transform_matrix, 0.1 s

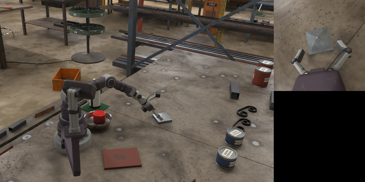R 461 116 35, 69 7 -72, 10 -99 0, 92. Camera -21 -1085 813, 25 86 -44, 97 -26 5
matrix: 0.717 0.100 0.690 0.461 0.073 -0.995 0.069 0.116 0.693 0.001 -0.721 0.035; gripper: 0.092

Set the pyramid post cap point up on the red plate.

matrix: 0.716 0.101 0.691 0.473 0.074 -0.995 0.070 0.118 0.694 0.001 -0.720 0.020
